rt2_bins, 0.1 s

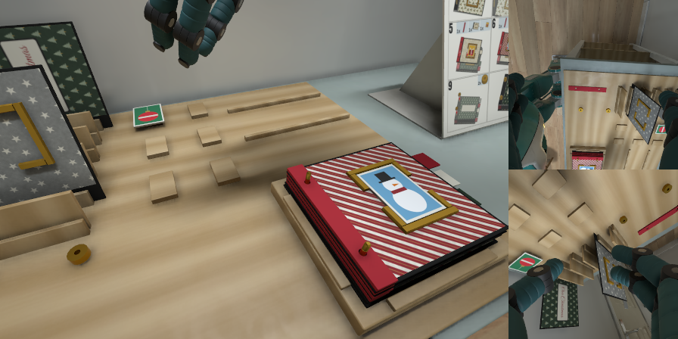R 423 -68 189, 5 53 -85, -82 50 27, 47, tips 0 -39 146, 12 26 147, -12 25 147. L 289 343 354, 1 0 -100, 100 0 1, 126, tips 0 75 145, 12 -74 147, -12 -74 147. Base. Head -22 42. Camera 186 -31 245, 69 -28 -67, -37 -93 0

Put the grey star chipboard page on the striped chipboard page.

0 138 143 130 136 121 145 200 128 130 128 128 127 128 128 131 128 128 128 128 128 128 128 0 128 128 128 128 128 128 128 128 128 128 128 128 128 128
